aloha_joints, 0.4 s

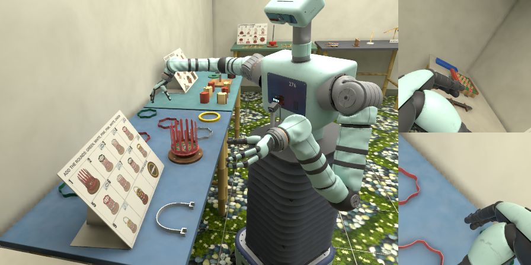R joints -25 76 37 84 105 -74 37, 347 -665 141, 2 25 -97, 83 -55 -13, 81, tips 13 -10 103, 18 89 104, 3 90 105. L joints 22 18 -5 142 18 -86 130, 503 199 295, 80 -58 -15, -58 -81 -3, 81, tips 13 10 103, 18 -89 104, 3 -89 105. Torso joints 233. Base. Camera 841 657 641, -43 -78 -46, -86 50 -5
[0.385, 0.312, -0.080, 2.474, 0.322, -1.501, 2.273, 1.00, 0.013, 0.010, 0.103, 0.018, -0.089, 0.104, 0.003, -0.089, 0.105, -0.433, 1.334, 0.654, 1.465, 1.828, -1.291, 0.651, 1.00, 0.013, -0.010, 0.103, 0.018, 0.089, 0.104, 0.003, 0.090, 0.105, 0.233, 0.000, 0.000, 0.000]

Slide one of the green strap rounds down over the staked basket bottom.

[0.384, 0.312, -0.080, 2.474, 0.322, -1.499, 2.273, 1.00, 0.013, 0.010, 0.103, 0.018, -0.089, 0.104, 0.003, -0.089, 0.105, -0.243, 1.341, 0.441, 1.217, 1.526, -1.149, 0.445, 1.00, 0.013, -0.010, 0.103, 0.018, 0.089, 0.104, 0.003, 0.090, 0.105, 0.233, 0.000, 0.000, 0.000]
